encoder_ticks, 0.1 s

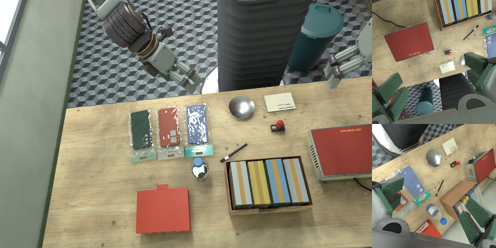R joints -7 110 3 120 -51 59 -114, 472 -315 296, 11 47 -88, 70 59 40, 112. L joints 107 30 -91 88 -76 98 -121, 584 85 396, 0 0 -100, 0 -100 0, 112. Torso joints 447. Camera 896 -257 897, -43 -9 -90, 5 99 -12
1964,3295,2082,3409,1470,2715,752,112,3265,2394,1014,3050,1187,3164,667,112,447

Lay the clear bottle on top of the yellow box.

1970,3265,2048,3399,1477,2666,804,112,3266,2394,1014,3050,1187,3165,666,112,447
